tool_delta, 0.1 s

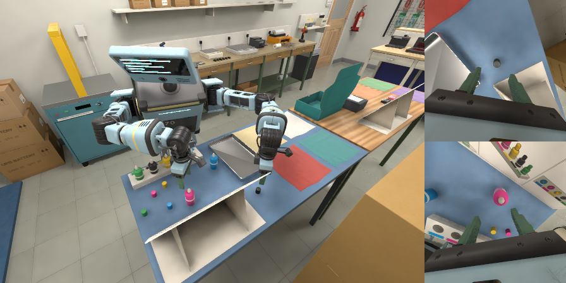R -116 605 507, -1 100 1, -23 1 -97, 66. L 211 632 544, 0 100 0, -21 0 -98, 60. Base. Camera 740, 0 63 78, 100 1 0

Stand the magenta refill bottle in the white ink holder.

R520518531499500500500 L500500500500500500500 B500500500
